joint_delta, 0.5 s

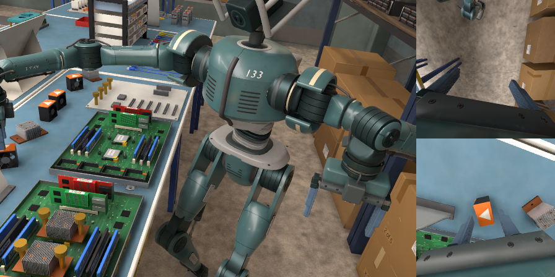R joints 82 55 -80 52 -95 90 28, 542 -505 80, 0 0 -100, -51 -86 0, 54. L joints 99 85 -78 113 -80 109 -134, 351 408 219, 0 0 -100, -26 97 0, 110. Torso joints 368. Base. Camera 962 453 679, -74 -45 -50, -57 81 12

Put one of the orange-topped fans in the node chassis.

R481506498524496477518500
